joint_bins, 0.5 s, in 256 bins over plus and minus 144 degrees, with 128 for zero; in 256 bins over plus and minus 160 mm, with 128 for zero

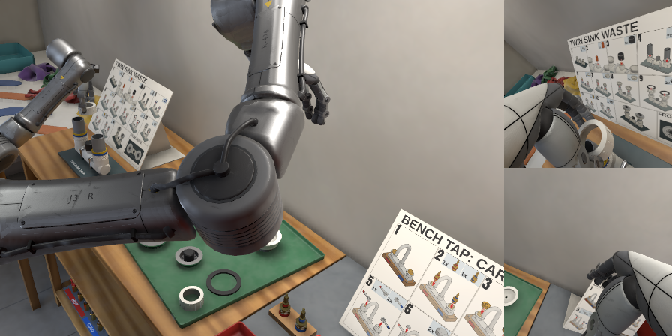R joints 88 54 -47 89 -111 95 -131, 667 -140 489, 0 0 -100, 100 0 0, 104, tips 9 -10 133, 25 112 135, 7 113 135, -11 113 131. L joints 7 41 30 107 9 -104 45, 435 716 212, 1 -1 -100, -36 -93 0, 49, tips 13 -17 134, 26 -83 135, 7 -83 135, -12 -47 60. Torso joints 848. Base. Camera 239 -785 843, 42 75 -51, 88 -46 5

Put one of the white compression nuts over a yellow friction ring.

128 128 128 128 128 128 128 255 128 128 128 128 128 128 128 128 128 128 128 128 126 128 130 125 126 129 131 85 128 128 128 128 128 128 128 128 128 128 128 128 128 128 128 128
